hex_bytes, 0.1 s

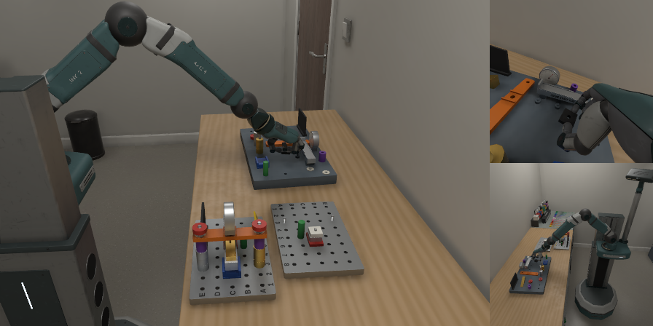R 118 536 1082, 6 93 36, 99 0 -16, 13, tips 18 27 106, 17 66 108, 6 44 67. Base. Camera 596, -1 46 89, 100 2 0

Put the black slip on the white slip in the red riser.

9127E982481B8007B4FFF800800800800800800800800800800800800
